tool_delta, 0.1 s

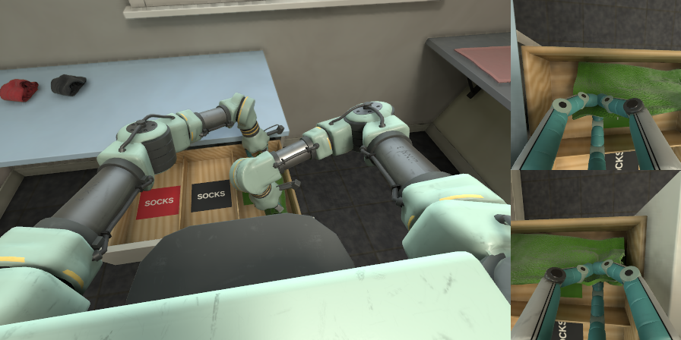R 58 614 277, 30 95 13, -35 24 -90, 5, tips 0 -11 145, 8 -3 142, -9 9 145. L 33 615 456, 32 95 -6, 59 -25 -77, 3, tips 0 8 145, 5 -1 143, -14 -4 147. Base. Head -8 56. Camera 1364, 0 83 55, 100 0 0

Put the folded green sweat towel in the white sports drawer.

R455532527500499499498t500514492i482497488m519485485 L455468527500500500505t500484490i482508487m526511483 B500500500 E499500
